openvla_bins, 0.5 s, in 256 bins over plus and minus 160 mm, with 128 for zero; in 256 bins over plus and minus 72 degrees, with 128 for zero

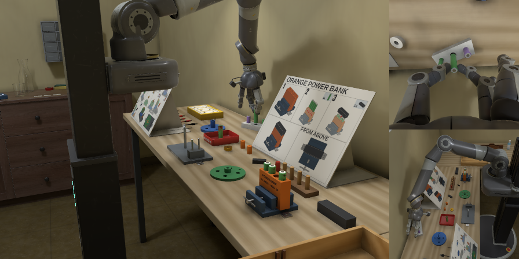R 270 -92 1637, 18 92 35, -28 -29 92, 12, tips 0 -19 175, 30 104 173, 0 16 178, -30 102 173. Camera 1259, -3 -96 -27

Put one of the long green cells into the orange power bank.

112 68 87 129 134 129 0 128 128 128 128 126 129 128 128 128 128 125 130
